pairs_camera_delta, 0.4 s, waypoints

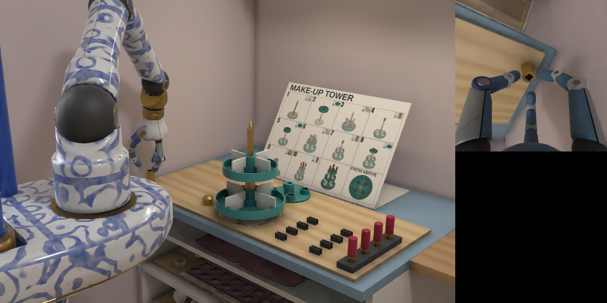R -226 33 1699, -12 88 46, -61 -43 67, 42, tips 0 -29 146, 25 15 146, -25 15 147. Camera 626, 0 -95 -31

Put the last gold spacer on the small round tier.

position x=+1 y=+27 z=+10 rotation rx=+0.0 ry=+0.5 rz=+0.1 grip=-1 thumb thumb_x=+0 thumb_y=+0 thumb_z=+0 index index_x=+0 index_y=+0 index_z=+0 middle middle_x=+0 middle_y=+0 middle_z=+0
